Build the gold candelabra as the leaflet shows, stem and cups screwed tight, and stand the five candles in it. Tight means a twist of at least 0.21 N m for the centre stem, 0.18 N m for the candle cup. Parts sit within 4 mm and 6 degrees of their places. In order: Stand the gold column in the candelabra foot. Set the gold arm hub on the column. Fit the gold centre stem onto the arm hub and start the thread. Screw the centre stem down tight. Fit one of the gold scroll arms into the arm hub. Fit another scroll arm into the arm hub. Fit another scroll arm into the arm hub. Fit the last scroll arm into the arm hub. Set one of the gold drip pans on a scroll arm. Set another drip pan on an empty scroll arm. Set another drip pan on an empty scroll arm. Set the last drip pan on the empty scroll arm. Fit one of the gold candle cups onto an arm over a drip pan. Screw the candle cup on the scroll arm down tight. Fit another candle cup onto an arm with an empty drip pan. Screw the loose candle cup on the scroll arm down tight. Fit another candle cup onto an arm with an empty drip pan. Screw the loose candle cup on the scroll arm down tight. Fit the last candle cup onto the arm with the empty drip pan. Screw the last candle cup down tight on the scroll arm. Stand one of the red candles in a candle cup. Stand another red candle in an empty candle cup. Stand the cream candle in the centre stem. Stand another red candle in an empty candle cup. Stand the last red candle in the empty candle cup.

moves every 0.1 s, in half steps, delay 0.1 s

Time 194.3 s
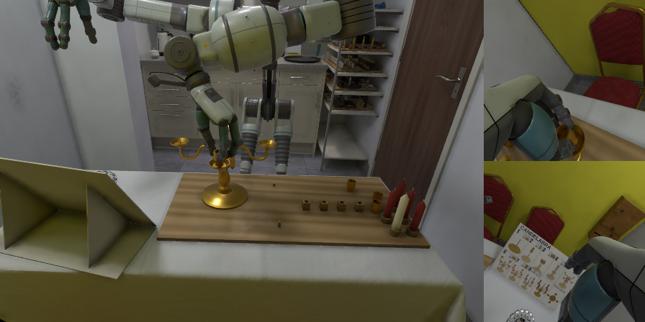C527 R379519475499600500485500401119t521486652i530630654m506630655e354496608 L482581421504600504420500560016t521461652i534425654m508423654e565501461

L500500500499532508500e541488498
L502500500501564508500t504476492i497514495
L502500502501592506500e591476501
L504500503501608504500e608476506
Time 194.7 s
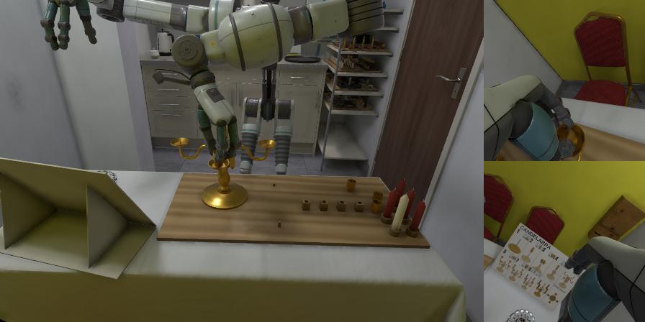C527 R379519475500600500485500401119t521486652i530630654m506630655e354497607 L482581420501600504449497586016t521461652i534425654m508424654e577498461

L504500503501612506500e618486509
L504502503503614507500e619498513
L504502503503612507500
L502500500501602506500e593512515
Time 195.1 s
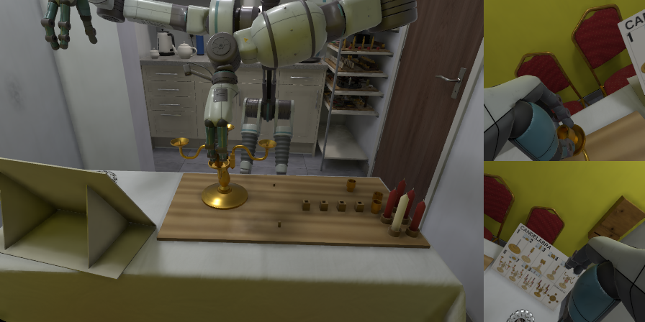C527 R379519475499600500485499401119t521486652i530630654m506630654e354496608 L482580421502600504524496597016t522461652i534425654m508424654e598496463

L504504501501592506500e567502514
L502502500503582507500e553494514
L502500500503572507500
L502502500503566507500
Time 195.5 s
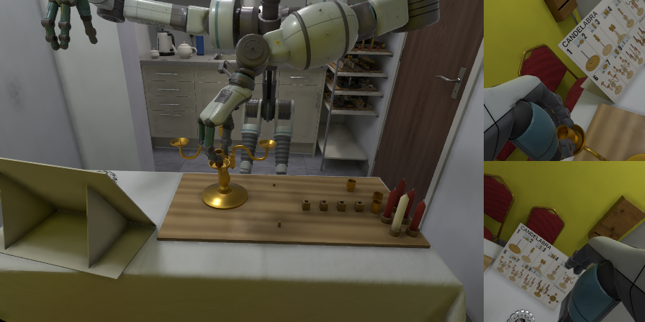C527 R379519475499600500485500401119t521486652i530630654m506630655e354496608 L482581421502600503569497572016t521461652i534425654m508424654e608496466

L502504500503562505500
L502502500503562505500e507540497
L500504500502562502500e499542496
L500502500502562502500
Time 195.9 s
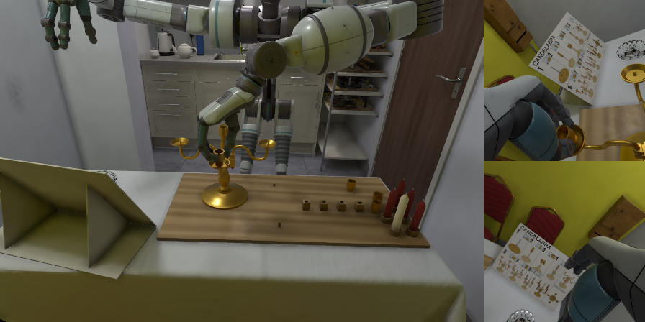C527 R379519475499600500485500401119t521486652i530630654m506630655e354496607 L483581421501600503595498531016t521461652i534425654m508424654e611503466

L500502502502564502500e483564491
L500504500504572503500
L500504500504578503500e449560487
L500504500504586503500
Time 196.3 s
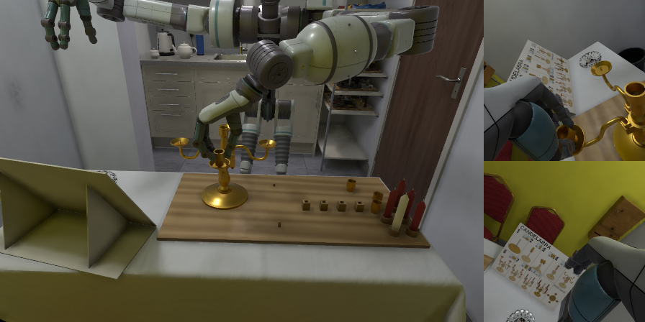C527 R379519475499600500485500401119t521486652i530630654m506630655e354496608 L483581420500600503598501482016t521461652i534425654m508424654e605516464

L498502500502596500500e403538484
L498504500502604500500
L498502500502610500500e364510488
L498504500500612500500
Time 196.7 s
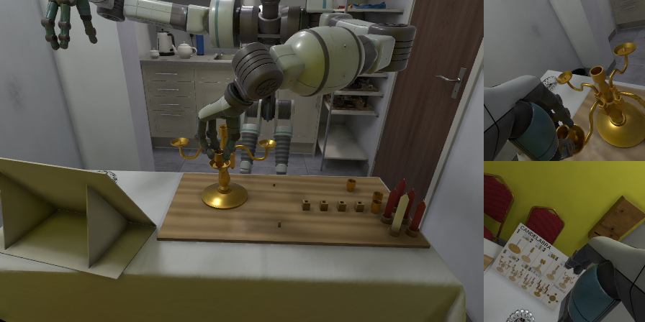C527 R379519475499600500485500401119t521486652i530630654m506630655e354496608 L483581420499600504564504423016t521461652i534425654m508424654e585522461

L498502502500614500500t502475492e351488499
L498502502500614498500
L498500502498614498500e373474512
L496502501498612498500e392448517
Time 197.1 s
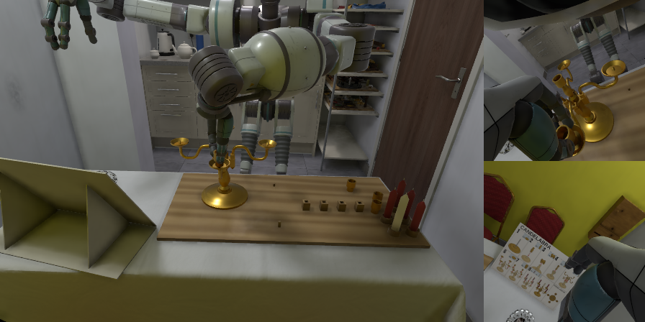C527 R379519475499600500485500401119t521486652i530630654m506630655e354496607 L483581420498600504501504400016t521462653i534426654m508424654e559520462

L498500500498612498500e409418517
L500500500498598498500e435424515
L502500500499558496500
hold
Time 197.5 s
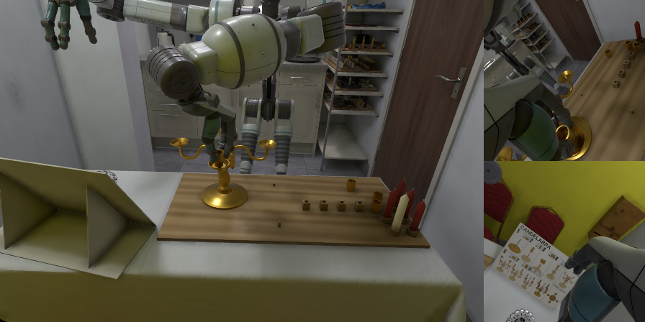C527 R379519475499600500485500401119t521486652i530630654m506630655e354496607 L482581420499600505436503423016t521462653i534426654m508424653e547507464

hold
hold
hold
Lt503478493i497512496m500510496
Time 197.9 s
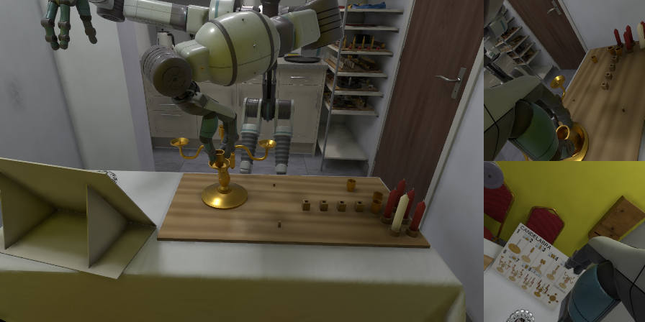C527 R379519475499600500485500401119t521486652i530630654m506630655e354496607 L482581420500600505434504425016t521462653i534426654m508424653e546507464

L498502498498498500500t501491498i499505499m500504499
L498502498498494500500t500501500i501500500m500499500
L500502498498486500500i500499500
L500502500498462498500e508508497
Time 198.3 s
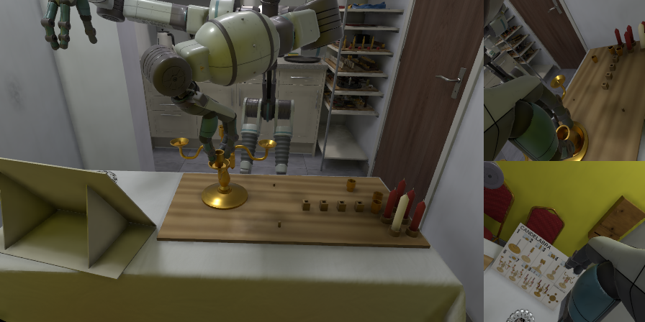C527 R379519475499600500485500401119t521486652i530630654m506630655e354496607 L482581420500600504437503423020t520464653i535425654m508423654e547508464

L502502498498434498500t500501500i499499500m500499500
L502502498501408496500t500502500i500498500m500498500e548516491
L504502499500392498500t501504500i500496500m500496500
L504500499500384498500t501504499i500496499e609500484
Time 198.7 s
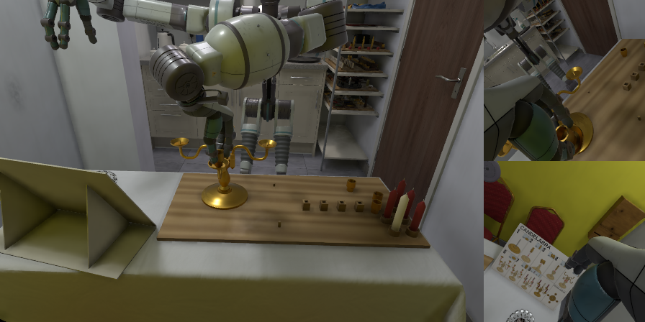C527 R379519475499600500485500401119t521486652i530630654m506630655e354497607 L482581420501600503479503402024t520465653i534422654m508421654e555511462

L506498499500382498500t500501500
L506496501500382500500i500498500e645486491
L504498503500380500500t500499501e652476500
L504496501498380500500m501499500
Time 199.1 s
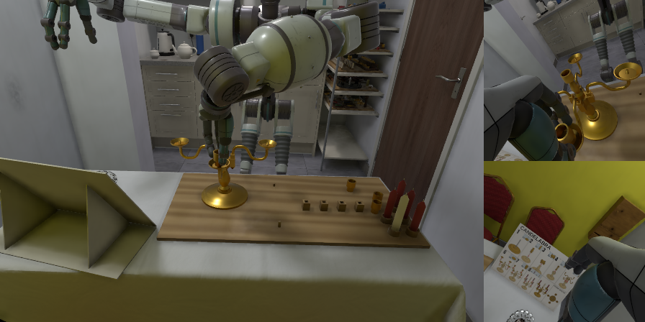C527 R379519475500600500485500401119t521486652i530630654m506630655e354497607 L483582420503600503564501423029t521467653i534418654m508418654e581507460

L502496500498384502500i500499500e629448517
L502496502498394502500
L502496502498402502500e567412524
L501498504498412502500e533394525
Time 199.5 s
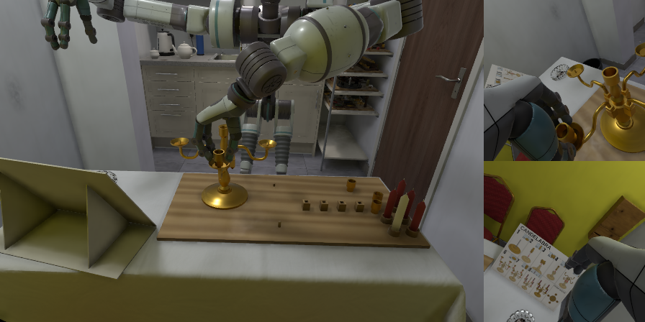C527 R379519475499600500485500401119t521486652i530630654m506630655e354496608 L483581420503600504598498480029t521467653i534417654m509417654e600494464

L500496502498422502500
L497498504498428502500e454354536
L497498504496434499500
L502496502496450499500t501500500i499500501
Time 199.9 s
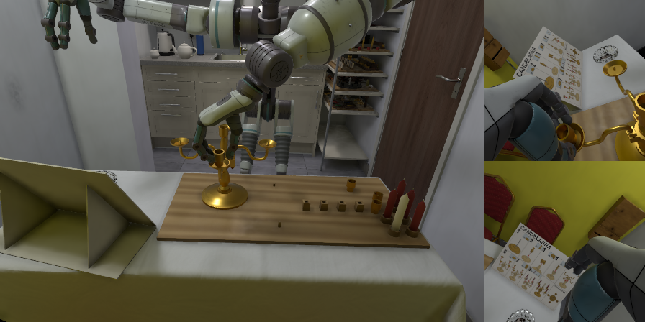C527 R379519475499600500485500401119t521486652i530630654m506630654e354496608 L482581421500600505592498539029t521467653i534417654m509417654e592467471

L504498501498466498500
L504498499498474498500e431436530
L505498497498476498500e450452525
L502500500498476498500e469472516
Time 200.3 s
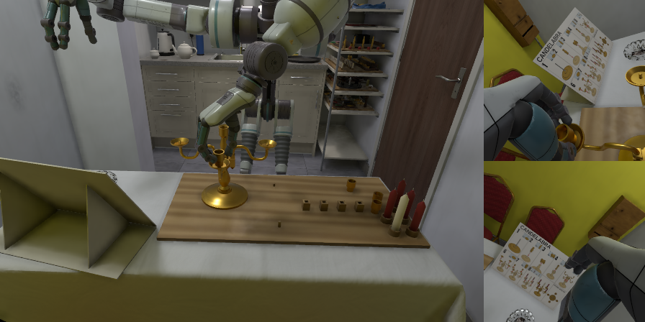C527 R379519475499600500485500401119t521486652i530630654m506630655e354496607 L483581421500600504583497556029t521467653i533417655m509417654e579453477

L500500502498476498500e482484510
L498500502500476498500e483488508
L498498500500476500500e481488507
L500500500500476500500e487490506
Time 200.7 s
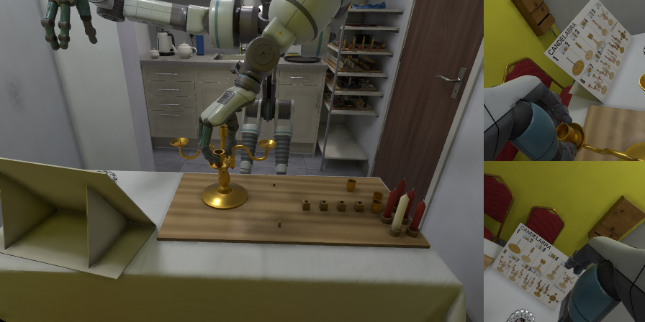C527 R379519475499600500485500401119t521486652i530630654m506630655e354496607 L483581421501600504572496569029t521467653i533417655m509417654e576450478

L498500502498468498500e503506496
L498500500498448498500e523528483
L498500500498430498500
L498500498498416498500
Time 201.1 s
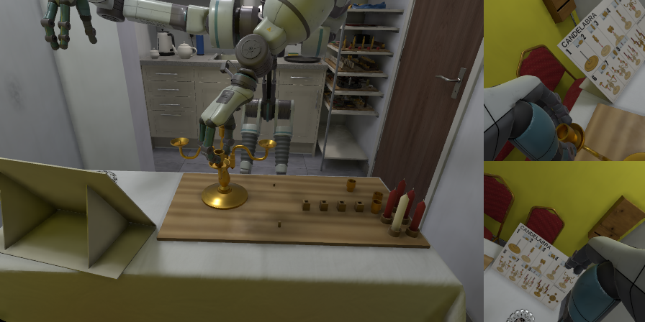C527 R379519475499600500485500401119t521486652i530630654m506630655e354496608 L482581421500600504550496586029t522467653i533417655m509417654e577454476

L496500499499408496500e438512495
L494500501499400494500e451544479
L494500501499396494500e468586459
L498504502501394494500e475620448
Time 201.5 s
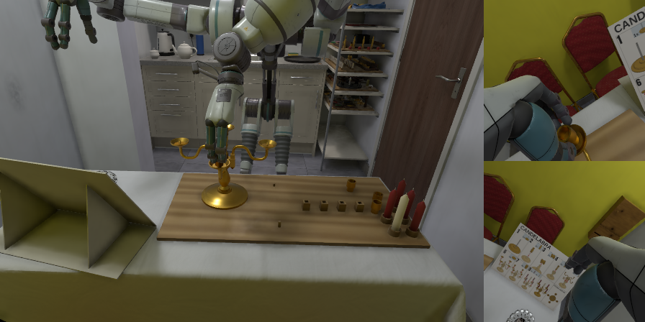C527 R378519475499600500485500401119t521486652i530630654m506630655e354496608 L482580421499600504488496599029t522467653i533417655m509417654e569462472

L500504498501390494500e469638449
L500506500501390494500
L498504502501424494500e448564484
L497502506501466494500
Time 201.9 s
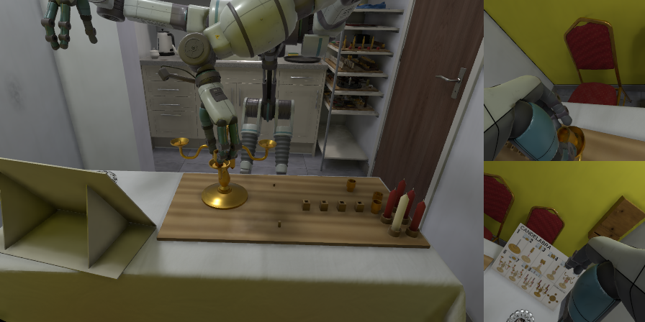C527 R379519474499600500485500401119t521486652i530630654m506630655e354496607 L482581420499600503424497565029t522467653i533417655m509417654e562482465

hold
hold
hold
hold
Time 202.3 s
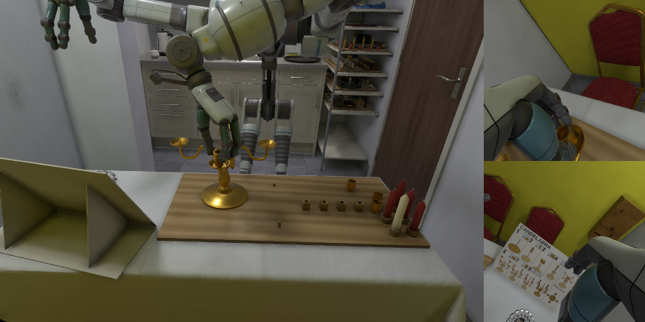C527 R379519475499600500485500401119t521486652i530630654m506630655e354496608 L482581421501600503420499560029t522467653i533417655m509417654e561483465

L498502500
L498502500
hold
L500502500
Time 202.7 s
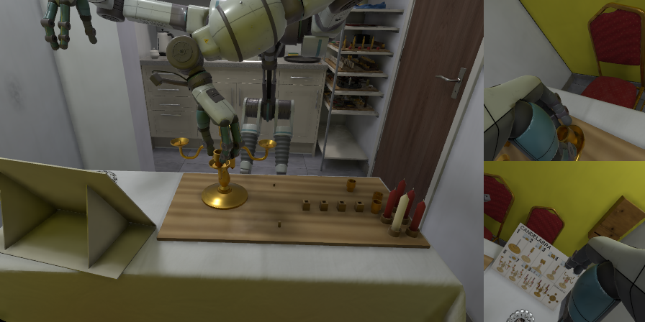C527 R379519475499600500485500401119t521486652i530630654m506630655e354496607 L482581420501600503420499560029t522467653i533417655m509417654e560483465

hold
hold
hold
L500500500500502500500t500496500i500505500m500502501
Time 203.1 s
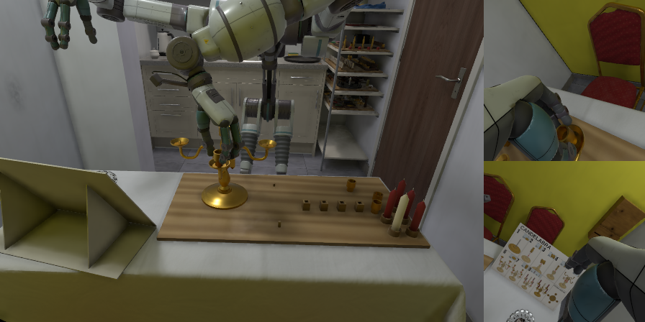C527 R379519475499600500485500401119t521486652i530630654m506630655e354496607 L482581420501600503420499560029t522467653i533417655m509417654e560483465

L500500500500504500500t500494500i500506500m500504501
L500500500500510500500i500507499m500505500
L500500500502520502500t500495500i500507500m500506500
L502500500502542502500t500495499i500503499m500503499
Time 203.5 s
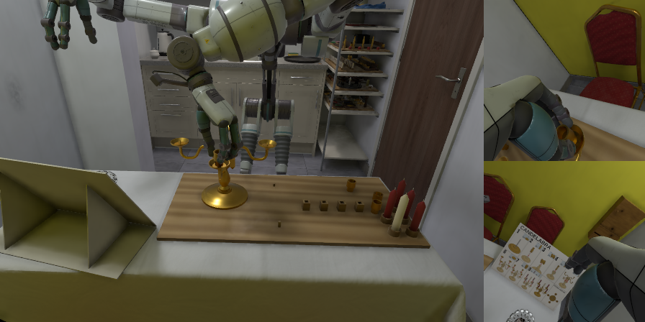C527 R379519475499600500485500401119t521486652i530630654m506630655e354496607 L482581420501600504426498568020t522463654i534424655m509421655e562483465

L502500502502568502500t501485496i499507498m500507497e574506491
L502500502499592504500t502474491i498511496m499511495
L504500503501608506500t502472489i498513495m499513494
L504498501501614506500t502472490i498515495m499514494e625500504
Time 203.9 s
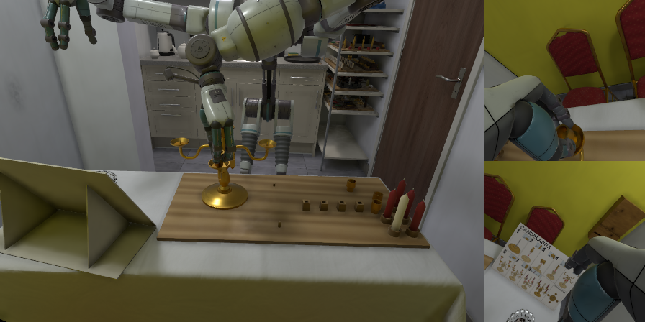C527 R379519475500600500485500401119t521486652i530630654m506630655e354497607 L482581421502600504472497596017t523461653i534425655m508422655e579483464

L504498501501614506500e622506508
L504498501501606508500e607508512
L504500501501598506500t501472490
L502500498501586506500
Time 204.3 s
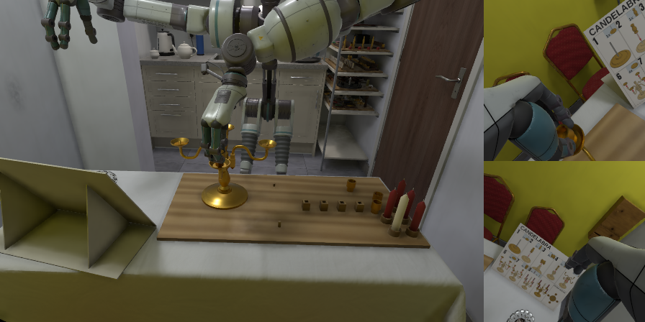C527 R379519475499600500485500401119t521486652i530630654m506630655e354496608 L482581421502600503544496590016t522461653i534425655m508422654e599484466

L502500498503574507500e550516505
L502500498503564507500
L502498498501560504500
L501498496501558504500
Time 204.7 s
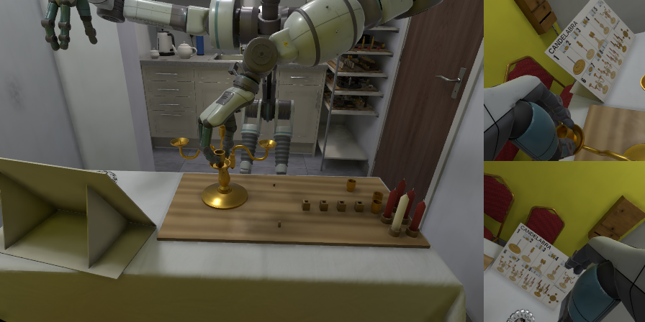C527 R379519475499600500485500401119t521486652i530630654m506630655e354497607 L483581421501600503580497559016t522461653i534426655m508422654e606488467

L501500496501558504500
L501500496501558504500
L501500496502558502500
L501500496502562502500
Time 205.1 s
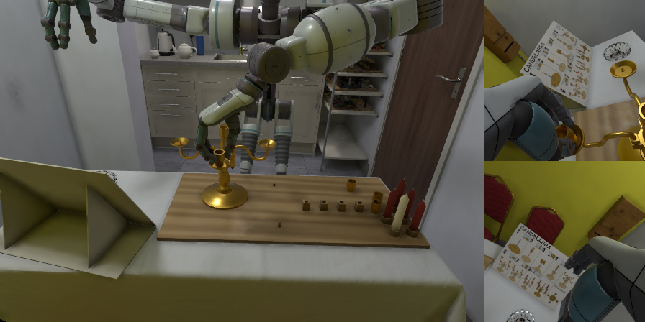C527 R379519475499600500485500401119t521486652i530630654m506630655e354497607 L483581421501600503598499518016t522461653i535425655m508423654e610501465

L500500498502570502500
L500500498504576503500e457572488
L499500496504584503500
L497500495502594502500e408544483
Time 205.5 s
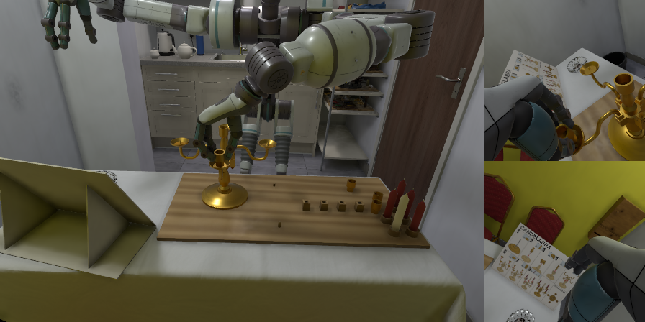C527 R379519475499600500485500401119t521486652i530630654m506630655e354496608 L483581420500600503593501464016t522460653i535425655m508422654e603516463

L497502495502604502500
L496500497502610500500e363516486
L496500497502614500500
L496498497500618500500e344490500
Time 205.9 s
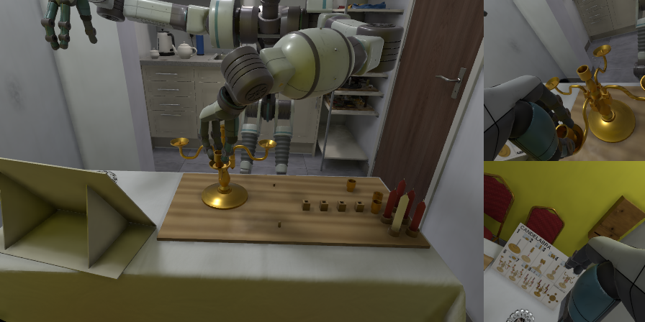C527 R379519475499600500485500401119t521486652i530630654m506630655e354496608 L483581420499600503552503415016t522460653i535425655m508422654e579521461

L496500499500618500500
L496498499500618500500e365478513
L496500499500614500500e385458516
L496498499498610500500e409426517
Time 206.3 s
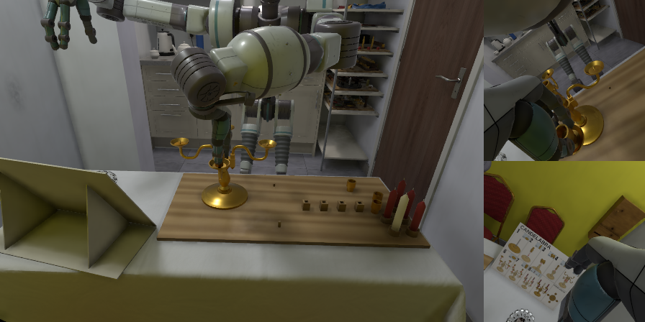C527 R379519475499600500485500401119t521486652i530630654m506630655e354496607 L482582420498600505466504406016t521460653i535425655m508422654e554517462

L498498500498598498500e433426517
L500498502498564498500
L500500500498528498500
hold
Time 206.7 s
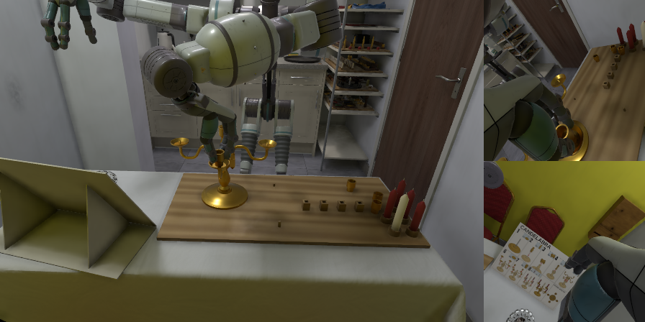C527 R379519475499600500485500401119t521486652i530630654m506630655e354496607 L482581420500600504434503425016t521460653i535425655m508422654e546508464

L500500498t504472490i496515495
hold
hold
hold
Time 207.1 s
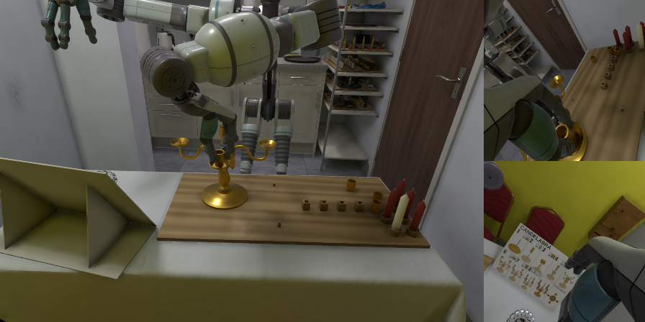C527 R379519475499600500485500401119t521486652i530630654m506630655e354496607 L482581420501600504433503425016t521460653i534425655m508422654e546508464

L498498500
hold
hold
L500498500
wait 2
L500498500500498500500t502486496i499508497m500507498
Lt501500500i500501500m500501500
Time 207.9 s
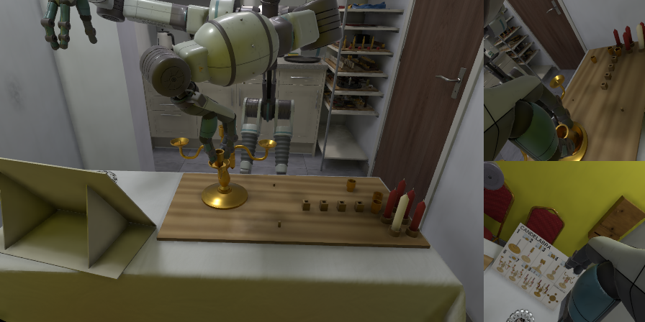C527 R379519475499600500485500401119t521486652i530630654m506630655e354496607 L482581420501600504434503425016t521460653i534425655m508422654e546508464

L500498502500494500500t500501500i500499500m500499500
L500498500500486500500e504498501
L502500500500462500500t500500499i499499500m500499500
L502500500498434498500i499499500e523512491
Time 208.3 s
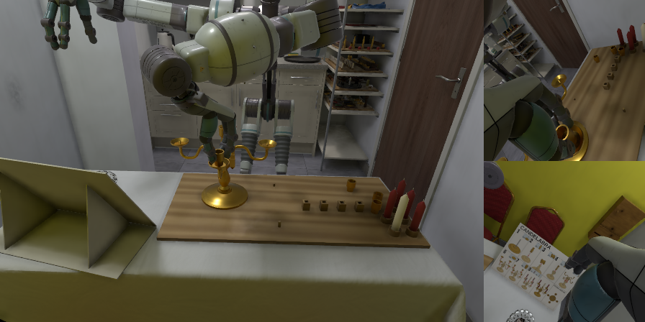C527 R379519475499600500485500401119t521486652i530630654m506630655e354496608 L482581420500600504443503418021t521463653i534423655m508420655e547508464

L502502500500408498500t500504499i499495499m500495499
L502500500500392498500t501505500i500492499e579510483
L504500501500384498500i500493499m501497500
L504498501500382498500t501502501i500497500m501500500e631492487
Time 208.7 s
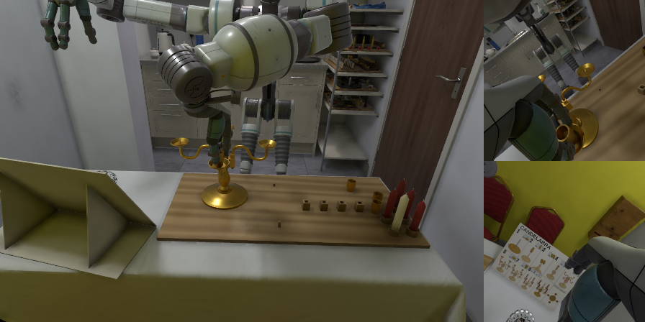C527 R379519475500600500485500401119t521486652i530630654m506630655e354497607 L482581420502600503499503400030t521467653i533417654m508416654e561510461

L504500501500382500500t500500501i500501500e645486493
L504498501500382500500t500499500e649472501
L502498502500382502500
L502498502498384502500e631448517
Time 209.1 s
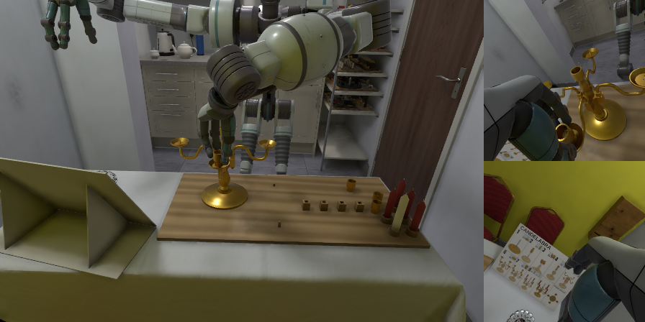C527 R379519475500600500485500401119t521486652i530630654m506630655e354497607 L482581420503600504579500438031t522468653i533416654m509416654e587505461

L502496502498392502500
L501494504498402502500e567404526
L499498506498412502500
L497498504498422502500e492374529
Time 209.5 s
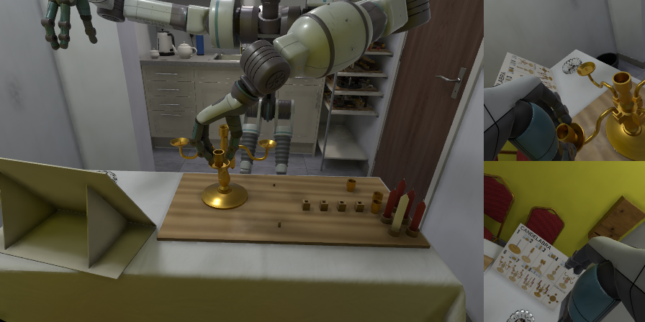C527 R379519475499600500485500401119t521486652i530630654m506630655e354496608 L483581420502600504600498496030t522467653i533417654m509416654e600487465

L497500504498428500500
L500500502498434500500
L502496500498450500500
L504498501498466500500
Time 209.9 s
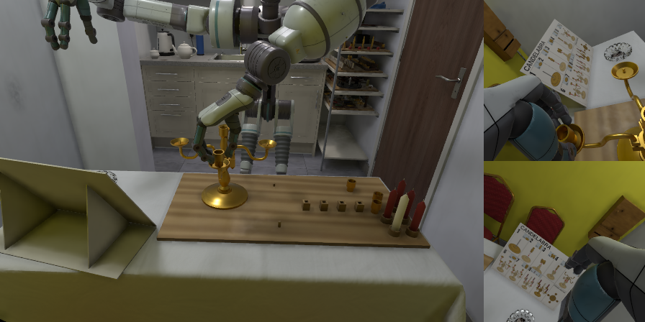C527 R379519475499600500485500401119t521486652i530630654m506630655e354496607 L482581421500600505590497543030t522467653i533417654m509416654e587461473

L504498499498474498500e427432532
L502500500498476498500e446452524
L500500502498476498500e467472515
L500502502498476498500e480484509
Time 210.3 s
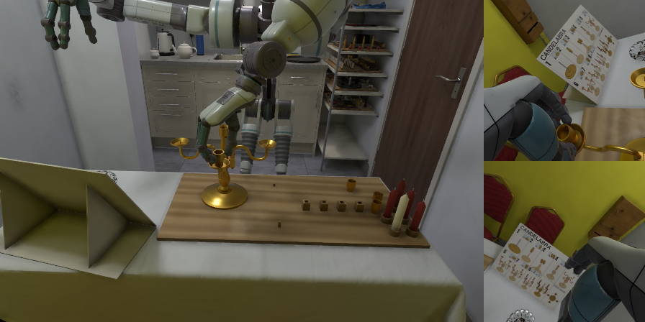C527 R379519475499600500485500401119t521486652i530630654m506630655e354496607 L482581421500600504580497560030t522467653i533417654m509416654e578452477

L500500500498476498500e483488508
L500498500500476500500e483488508
L498500502500476500500e487494504
L498500500500468498500e503506496
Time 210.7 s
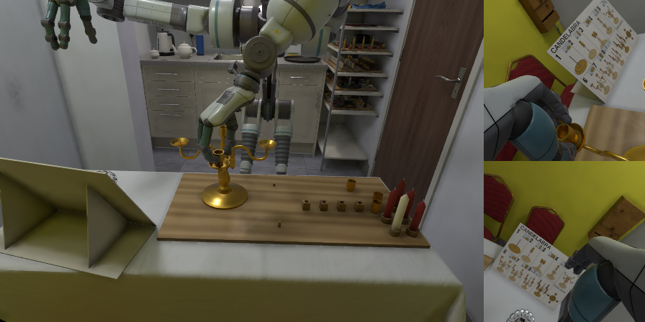C527 R379519475499600500485500401119t521486652i530630654m506630655e354496607 L483581421500600504569497572030t522467653i533417654m509416654e575450478

L498502500499448496500e525534479
L498500498498430498500e520544475
L498498498498416498500
L498498500499406496500
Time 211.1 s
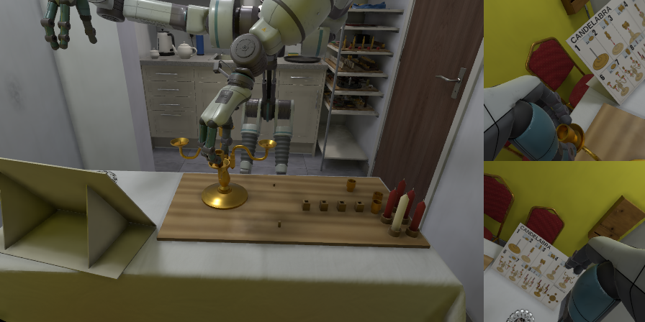C527 R379519475499600500485500401119t521486652i530630654m506630655e354496607 L482581421500600504537496593030t522467653i533417654m509416654e577456475

L494500501499396494500e433530486
L492502503499394494500e455576465
L496504501499392494500e471620449
L500506498501390494500e469648447
